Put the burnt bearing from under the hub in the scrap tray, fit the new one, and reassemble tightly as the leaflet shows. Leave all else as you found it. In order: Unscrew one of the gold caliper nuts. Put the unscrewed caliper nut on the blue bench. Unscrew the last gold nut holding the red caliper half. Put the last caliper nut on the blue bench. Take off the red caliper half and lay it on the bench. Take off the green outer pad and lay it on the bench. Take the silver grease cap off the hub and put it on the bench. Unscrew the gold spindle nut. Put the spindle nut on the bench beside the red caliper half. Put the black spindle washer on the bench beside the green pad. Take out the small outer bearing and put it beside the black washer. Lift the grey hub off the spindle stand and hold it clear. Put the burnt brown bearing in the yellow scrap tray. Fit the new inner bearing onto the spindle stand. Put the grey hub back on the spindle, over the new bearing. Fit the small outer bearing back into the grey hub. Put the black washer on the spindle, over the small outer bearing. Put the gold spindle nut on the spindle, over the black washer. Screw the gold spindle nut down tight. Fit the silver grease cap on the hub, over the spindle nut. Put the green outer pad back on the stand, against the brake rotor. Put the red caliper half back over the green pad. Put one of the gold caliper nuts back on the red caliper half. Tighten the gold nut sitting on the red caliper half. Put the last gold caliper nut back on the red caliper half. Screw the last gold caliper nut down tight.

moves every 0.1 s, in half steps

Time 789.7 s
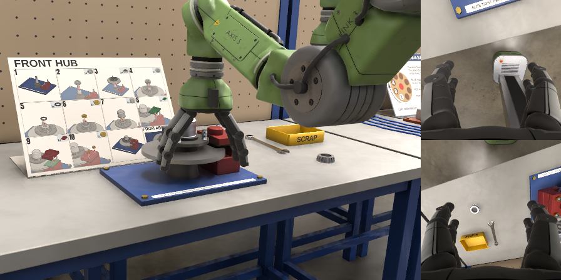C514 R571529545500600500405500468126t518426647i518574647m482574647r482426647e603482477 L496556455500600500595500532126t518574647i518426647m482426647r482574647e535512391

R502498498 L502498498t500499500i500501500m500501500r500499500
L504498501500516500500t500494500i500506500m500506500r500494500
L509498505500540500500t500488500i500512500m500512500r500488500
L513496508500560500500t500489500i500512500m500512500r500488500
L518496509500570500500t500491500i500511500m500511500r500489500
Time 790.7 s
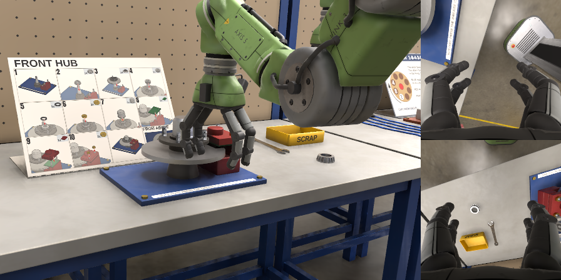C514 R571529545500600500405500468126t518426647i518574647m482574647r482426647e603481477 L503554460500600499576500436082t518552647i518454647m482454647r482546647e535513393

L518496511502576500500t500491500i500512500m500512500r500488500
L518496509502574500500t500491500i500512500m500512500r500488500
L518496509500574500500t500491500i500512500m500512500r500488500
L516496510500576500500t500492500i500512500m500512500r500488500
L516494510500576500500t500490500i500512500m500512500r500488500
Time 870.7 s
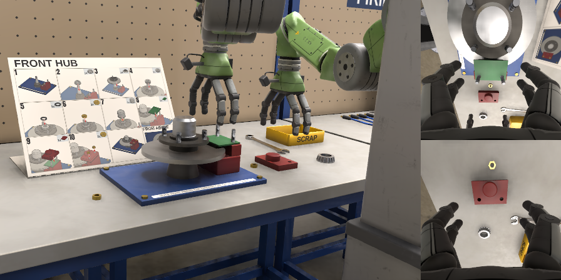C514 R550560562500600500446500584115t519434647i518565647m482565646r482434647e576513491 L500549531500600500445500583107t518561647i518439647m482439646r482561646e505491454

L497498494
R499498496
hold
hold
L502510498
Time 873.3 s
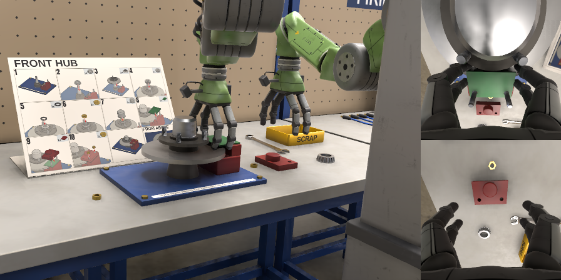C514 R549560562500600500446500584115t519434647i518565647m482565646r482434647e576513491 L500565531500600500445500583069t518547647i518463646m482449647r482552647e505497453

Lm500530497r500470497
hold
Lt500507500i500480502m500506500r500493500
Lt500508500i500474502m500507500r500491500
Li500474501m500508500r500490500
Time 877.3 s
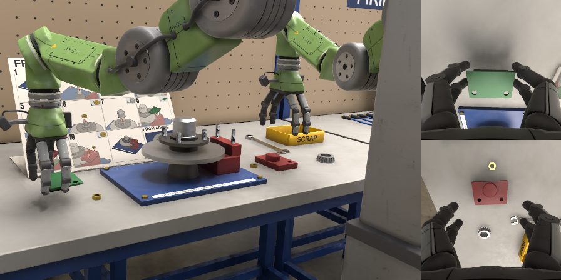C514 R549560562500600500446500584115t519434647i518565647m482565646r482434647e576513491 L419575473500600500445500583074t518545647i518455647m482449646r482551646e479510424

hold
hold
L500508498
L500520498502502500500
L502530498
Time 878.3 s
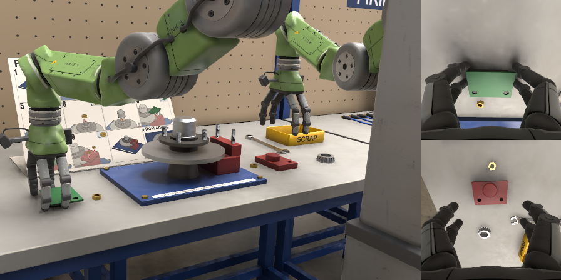C514 R549560562500600500446500584115t519434647i518565647m482565646r482434647e576513491 L419584473500600500445500584074t518545647i518455647m482449646r482551646e479512425

hold
hold
L502498500
hold
hold
L502498500
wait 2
Lt500506500i500494500m500540494r500460494
Lt500512500i500486500m500535497r500465497
Lt500515500i500479499m500529500r500471500
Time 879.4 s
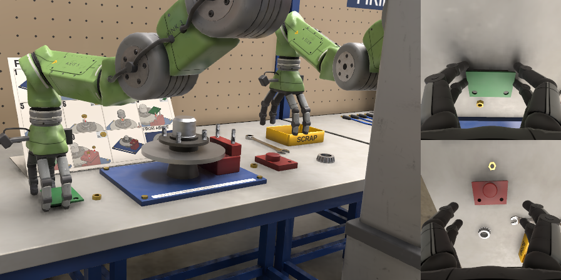C514 R549560562500600500446500584115t519434647i518565647m482565646r482434647e576513491 L419584474500600500445500584084t518550647i518450647m482449646r482551646e479512425

Li500481499m500528501r500472501
Li500492500m500526501r500474501
Li500502500m500524500r500476500
Lm500522500r500478500
Li500504500m500520500r500480500
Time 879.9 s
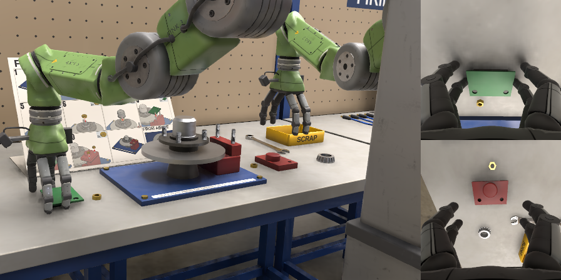C514 R549560562500600500446500584115t519434647i518565647m482565646r482434647e576513491 L419583474500600501445500584108t518561647i518437646m482449648r482551649e479512425

Lm500519501r500482500
Lm500517501r500484500
Lm500515500r500486500
Lm500513500r500488500
Lm500511500r500490500
Lm500509500r500491500
Lm500508500r500493500
Lm500506500r500495500
Lm500504500r500496500
Lm500502500r500498500
Lm500501500r500499500
Lm500499500r500501500
Lm500498500r500502500
Lm500496499r500503499
Lm500495499r500505499
Lm500494499r500506499
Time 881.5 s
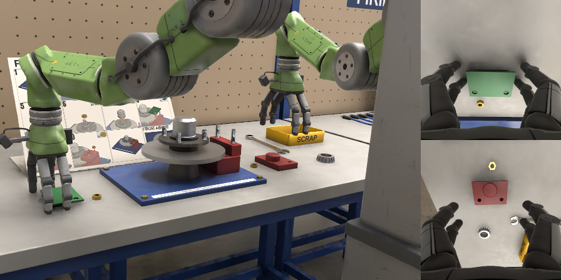C514 R549560562500600500446500584115t519434647i518565647m482565646r482434647e576513491 L419584474500600500445500584106t518561647i518439646m482443647r482557647e479512425

Lm500495499
hold
L500494498m500498500
L502482498
L502472500r500501500
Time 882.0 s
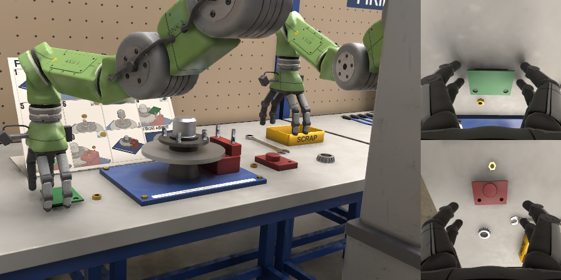C514 R549560562500600500446500584115t519434647i518565647m482565646r482434647e576513491 L419581474500600501445499584107t518561647i518439646m482439647r482560647e479512424

L502470500
L502476498
L502488498
hold
hold
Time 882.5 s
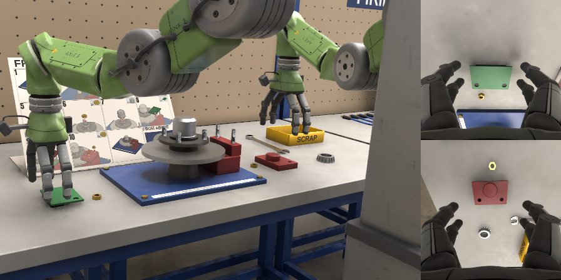C514 R549560562500600500446500584115t519434647i518565647m482565646r482434647e576513491 L419578474500600501445500584107t518561647i518439646m482439647r482561647e479510424

hold
L502496500i500501500
L511488506500494500500t500494500i500507500m500506500r500495500
L525480514500484500500t500488500i500512500m500511500r500489500
L545466527500470500500i500513500m500512500r500489500
L563452541500458500500t500493500i500513500m500512500r500489500
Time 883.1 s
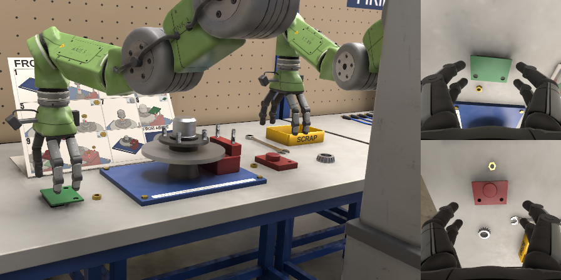C514 R549560562500600500446500584115t519434647i518565647m482565646r482434647e576513491 L424574477500600501436500577086t518551647i518449646m482448647r482552647e482509425

L575440551500450500500t500496500i500506500m500511500r500489500
L579436552500446500500t500497500i500506500m500505500r500496500
L579436554500446498500t500495500i500504500m500504500r500495500
L579438554500444498500t500503500m500503500
L580438556500444498500t500497500i500512499m500513499r500487499
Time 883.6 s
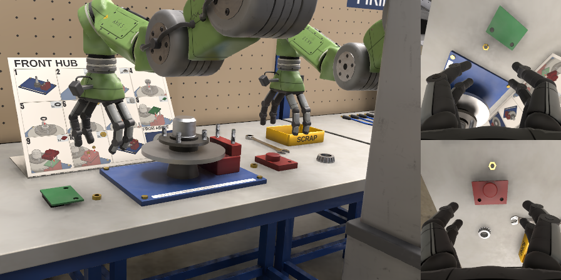C514 R549560562500600500446500584115t519434647i518565647m482565646r482434647e576513491 L444558491499600501407499538072t518546647i518458646m482458647r482543647e489503428

L579436554500444498500t500498500i500501500m500501500r500498500
L581434554499446496500t500496500
L581436554500446498500t500500499i500496501m500496500r500503500
L582436556500444498500t500497500m500498500r500502500
L579436554502444498500i500499500m500499500
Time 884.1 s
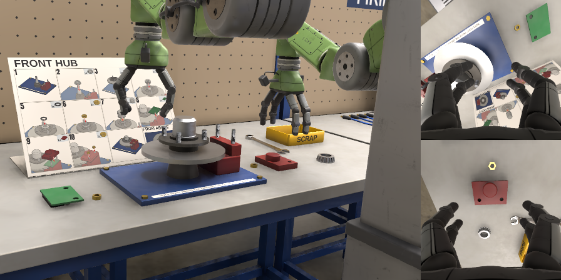C514 R549560562500600500446500584115t519434647i518565647m482565646r482434647e576513491 L465541507499600500401499488068t518544646i518460647m482460647r482540647e494490436

L575438551502448498500r500501500
L570448546500452498500t500499500
L559472539500458498500
L547498531500468498500
L529528518502480500500
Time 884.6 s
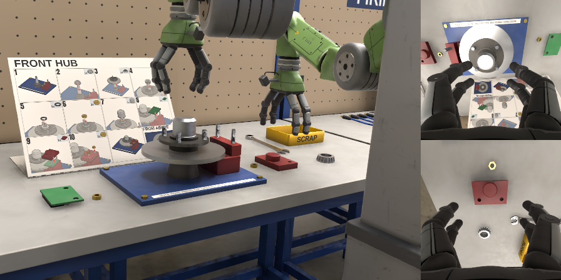C514 R549560562500600500446500584115t519434647i518565647m482565646r482434647e576513491 L482532519500600499414499449066t518541647i518459646m482459647r482540647e499480444

Re498498502 L515546508502488500500e505530507
L506544501
L502530498
L499514496
hold
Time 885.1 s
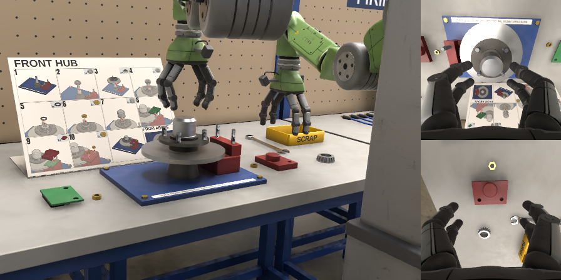C514 R549560562500600500446500584115t519434647i518565647m482565646r482434647e576513491 L485541520500600500417500445066t518541647i518459646m482459647r482540647e499486445

hold
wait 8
L497500496
hold
hold
hold
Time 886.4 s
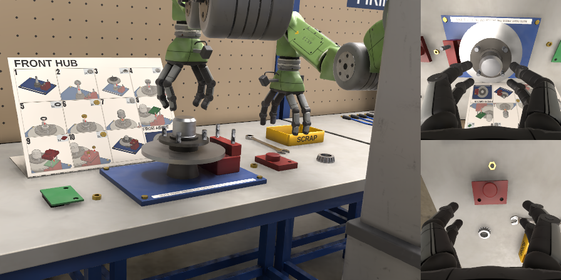C514 R549560562500600500446500584115t519434647i518565647m482565646r482434647e576513491 L484541520500600500416500445066t518541647i518459646m482459647r482540647e499486445

L499514496
L497530496
L497544496
L499548496
L501540496
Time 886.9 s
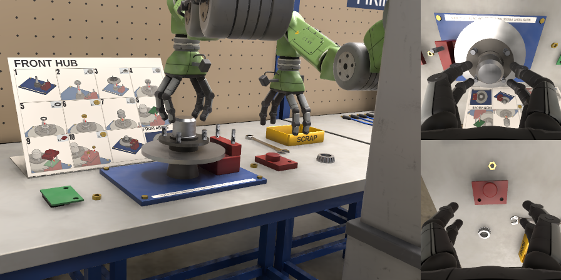C514 R549560562500600500446500584115t519434647i518565647m482565646r482434647e576513491 L484549520500600500417500445066t518541647i518459646m482459647r482540647e499490444

L502524498
L500510498
hold
hold
hold
Lt500494500i500506500m500506500r500494500
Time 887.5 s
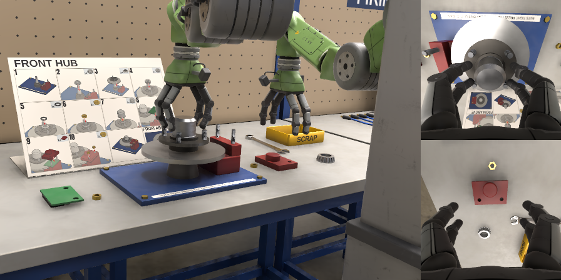C514 R549560562500600500446500584115t519434647i518565647m482565646r482434647e576513491 L484553520500600500416500445066t518541647i518459646m482459647r482540647e499491444

Lt500489500i500511500m500511500r500489500
Lt500488500i500512500m500512500r500488500
Lt500488500i500512500m500512500r500488500
Lt500489500i500512500m500512500r500489500
Lt500491497i500515496m500514496r500487496
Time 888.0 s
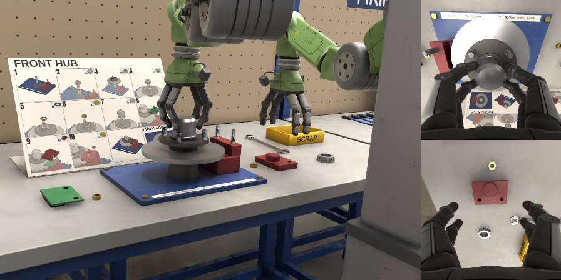C514 R549560562500600500446500584115t519434647i518565647m482565646r482434647e576513491 L484553520500600500416500445042t518528648i518470647m482471647r482527647e499491444

L499500496t500477490i500535485m500534485r500468485
Lt500464481i500550470m500550470r500452471
Lt500467484i500546474m500546474r500456475
Lt499465482i500550471m500549471r500453472
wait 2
L499482496
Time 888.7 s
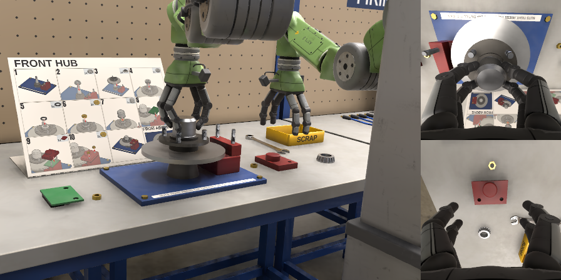C514 R549560562500600500446500584115t519434647i518565647m482565646r482434647e576513491 L484553520500600500416500445037t519525646i518473646m482473646r482525646e499491444

L499466496
L499442496t499468484i500547474m500546474r500456475
L501426496t499474488i500540481m500539481r500463482
L502420498t499472488i500541480m500541480r500461481
L498432498t499469485i500546475m500545475r500457476
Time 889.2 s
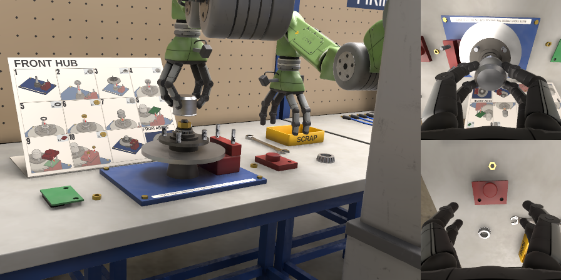C514 R549560562500600500446500584115t519434647i518565647m482565646r482434647e576513491 L484538520500600501417500445038t519526645i518472646m482473646r482525646e499485444

L487454496t499465483i500549471m500549471r500453472
L476478492
L455506487
L434526482
L419542476
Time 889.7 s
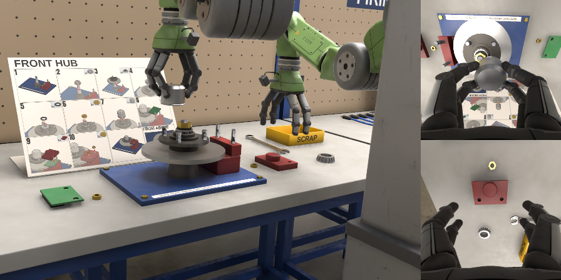C514 R549560562500600500446500584115t519434647i518565647m482565646r482434647e576513491 L475535518500600500416500445037t519525645i518473646m482474646r482525645e496483444

L411546476
L407550474
L407550474
L407550474
L407548476
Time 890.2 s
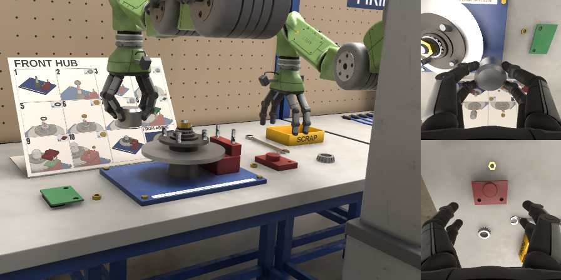C514 R549560562500600500446500584115t519434647i518565647m482565646r482434647e576513491 L450549512501600500416500445037t519525645i518473646m482474646r482525645e486489443

L409550474
L409550474
L413548475
L422548480
L445550484
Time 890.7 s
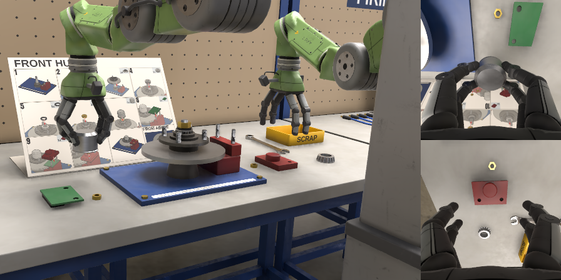C514 R549560562500600500446500584115t519434647i518565647m482565646r482434647e576513491 L427563506501600500417500445037t519525645i518473646m482474646r482525645e474492445

L468548489
L489538496
L500524498i501549471m501548471r501453473
L502510498i501549471m501548471r501453473
Li501549470m501548471r501453472
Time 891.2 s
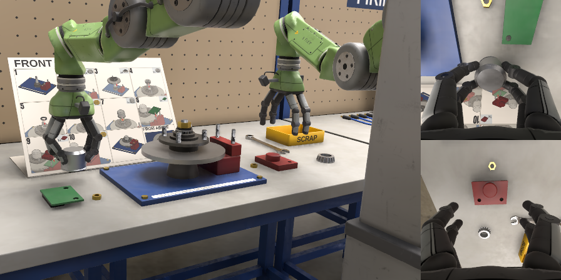C514 R549560562500600500446500584115t519434647i518565647m482565646r482434647e576513491 L423572505500600500416500445037t519525645i518473646m482474646r482525645e471495446

L502498500
Li501549471m501548471r501453472
hold
Li501549471m501548471r501453472
Li501549471m501548471r501453472
Li501549471m501548471r501453472
Li501549471m501548471r501453472
Li501549471m501548471r501453472
Li501549471m501548471r502453472
Li502549471m502548471r502453472
L502504498i502549471m502548471r502453472
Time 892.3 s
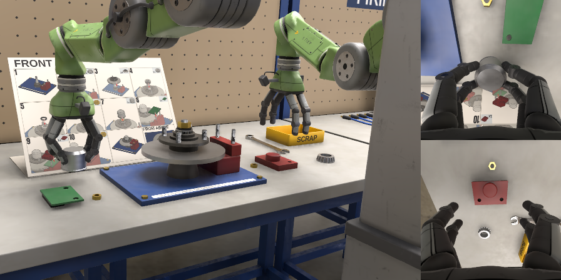C514 R549560562500600500446500584115t519434647i518565647m482565646r482434647e576513491 L423572505500600500416500445037t519525645i518473646m482474646r482525645e471495446

L502514498500498498500i502549470m502548471r502453472
L502526498i502549470m502548471r502453472
L502532500i502549470m502548471r502453472
L502532498i502549470m502548471r502453472
L502524498i502549470m502548471r502453472
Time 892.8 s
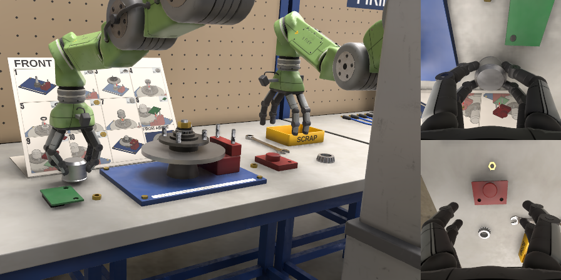C514 R549560562500600500446500584115t519434647i518565647m482565646r482434647e576513491 L423579505501600499417500444037t519526645i518473646m482474646r482525645e470496447

L500512498i502549470m502548471r502453472
Li502549470m502548471r502453472
Li502549471m502548471r502453473
Li502549471m502548471r502453473
Li502549470m502548471r502453472
R500490498t500507500i500495500m500494500r500505500 Lt499481493i501528489m501528489r501473490
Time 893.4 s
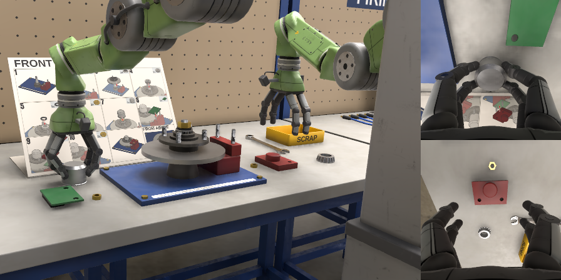C514 R549560562500600500446500584115t519434647i518565647m482565646r482434647e576513491 L423580505500600500417500444037t519525645i518473646m482474646r482525645e470496448

R499476496t500513500i500490500m500488500r500511500 Lt499500500i500501500m500501500r500499500
R488462490500492500500t500512500i500489500m500488500r500512500 Lt500501500i500499500m500499500r500501500
R469456481500478500500t500508500i500489500m500488500r500512500 Lt500501500i500499500m500499500r500501500
R442458469500462500500t500504500i500489500m500487500r500512500 Lt500501500i500499500m500499500r500501500
R420466456498448498500t500503500i500489500m500487500r500512500 Lt500502500i500499500m500499500r500501500
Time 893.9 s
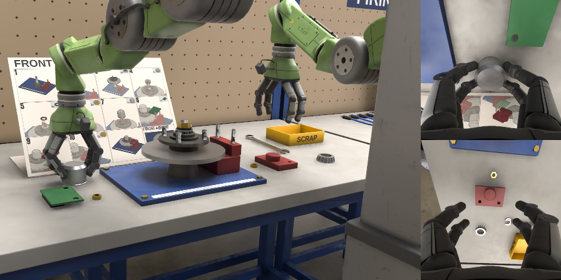C514 R543551558500600501433499575086t519448647i518550647m482549646r482450647e574509490 L423580505500600500417500444043t519528646i518470646m482471646r482528646e470496448

R407472448498440498500t500505500i500489500m500488500r500512500 Lt500509500i500492500m500492500r500510500
R402472445500436500500t500507500i500489500m500488500r500512500 Lt499513500i500489500m500488500r500513500
R404474444500434502500t500509500i500488500m500488500r500512500 L502498498t499509500i500491500m500490500
R404474442498434502500t500509500i500488500m500489500r500512500 Lt499503500i500497500m500496500r500504500
R404472444498436500500t500509500i500490500m500495500r500505500 Lt500499501r500500501
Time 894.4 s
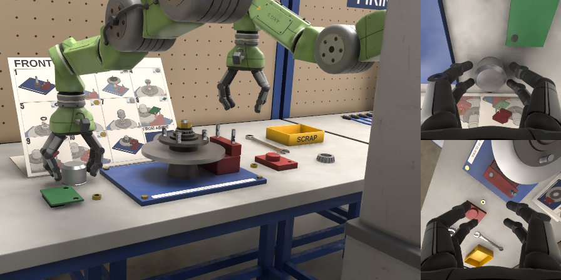C514 R517544544500600500403500525059t519459647i518534647m482531647r482468647e564504487 L423581505501600500417500444064t519540646i518460646m482460646r482540646e470496448

R404472446500436500500t500512500i500494500m500496500r500505500
R404474446500434502500t500512500i500496500r500503500
R404474446498434502500t500505499i500490498m500490498r500511498
R411474449498440502500t500502500i500499500m500499500r500502500 L502490498
R422478454500448502500t500502500i500501500 L502476498
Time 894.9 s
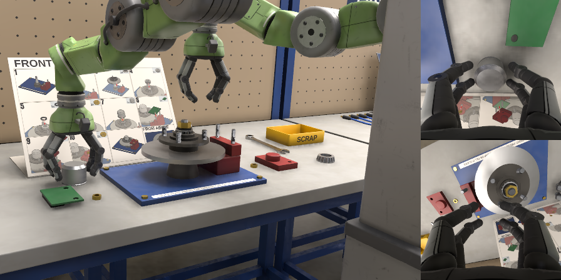C514 R491537530501600500406501466036t519471646i518523646m482523646r482477646e551496485 L423580505501600500417500444062t519539647i518461646m482461646r482539647e470496447

R440494463500458502500 L502454498
R459516474500470502500r500498500 L503430495
R479526485500484502500 L497422492
R495526493 L486432488
R502518500 L479450485
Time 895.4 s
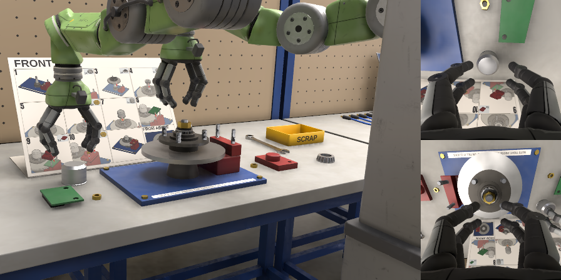C514 R481541524501600500416501445037t519473647i518527647m482527646r482473646e545496484 L421564504500600500417500444062t519539647i518461646m482461646r482539647e471492445

L484468486
L491480491
hold
L502496498
hold
hold
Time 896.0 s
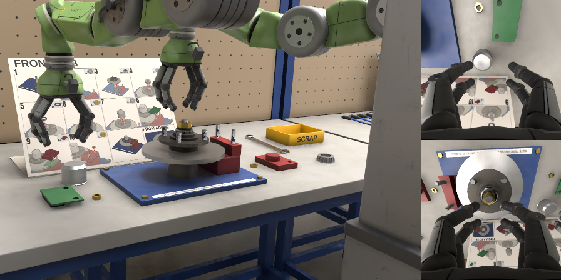C514 R481542524500600500416500445037t519473647i518527647m482527646r482473646e545497484 L418560502501600500417501444062t519539647i518461646m482461646r482539647e469490444

hold
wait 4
R506500501
hold
hold
hold
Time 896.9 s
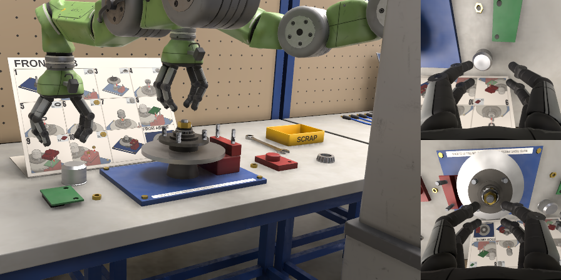C514 R481542524500600500416500445037t519473647i518527647m482527646r482473646e545497484 L418560502501600500417501444062t519539647i518461646m482461646r482539647e469490444

R506510499500498500500
R508522499500496500500
R508534499
R504538499
R504532499
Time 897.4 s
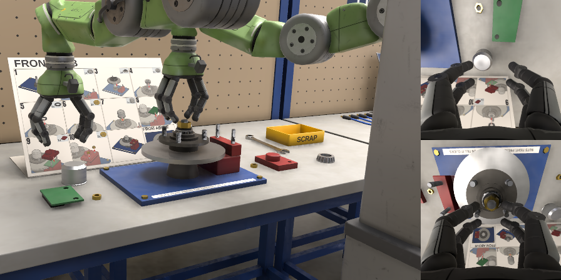C514 R482550524500600500417500444037t519473647i518527647m482527646r482473646e547501484 L418560502501600500417501444062t519539647i518461646m482461646r482539647e469490444

R502520500
hold
R504500497
Re500492502
Re500490502 Le498506502
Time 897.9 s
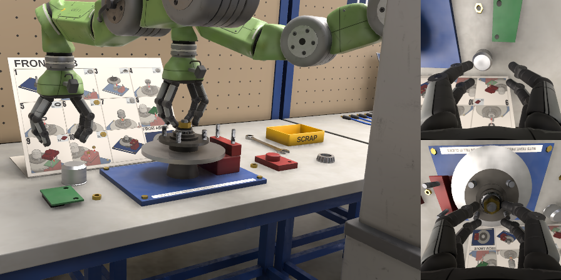C514 R482552524500600500417500444037t519473647i518527647m482527646r482473646e547501483 L418560502501600500417500444062t519539647i518461646m482461646r482539647e469490444

R502498500
hold
Rt500503500i500497500m500498500r500502500
Rt500508500i500492500m500492500r500508500
Rt500512500i500488500m500488500r500512500
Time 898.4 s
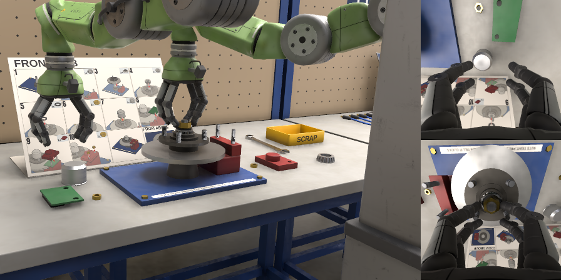C514 R482552524500600500417500444028t519478647i518523647m482523647r482477647e547501483 L418560502501600500417501444062t519539647i518461646m482461646r482539647e469491444

Rt500503500i500498500m500498500r500502500
Rt500504498i500491497m500493497r500507497
Rt500512494i500479491m500483492r500517492
Rt500521490i500468484m500472486r500528486
hold
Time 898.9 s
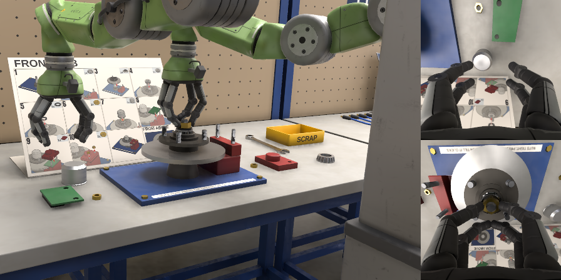C514 R482552524500600500417500444021t519482645i518519646m482505640r482495640e547501483 L418560502501600500417501444062t519539647i518461646m482461646r482539647e469491444

Rt500522490i500467484m500484492r500516492
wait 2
Rt500521491
R504498499500498500500
R502498498500488500500
R501498496500476500500
R499498496498470500500
